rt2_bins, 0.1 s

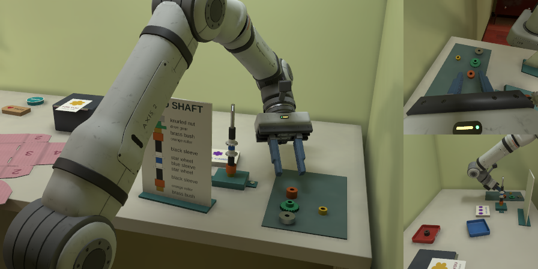R 543 -111 53, -59 -49 -64, -64 77 0, 36. Camera -267 -440 483, 77 51 -38, 56 -83 0

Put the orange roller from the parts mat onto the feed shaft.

0 128 127 128 128 128 127 171
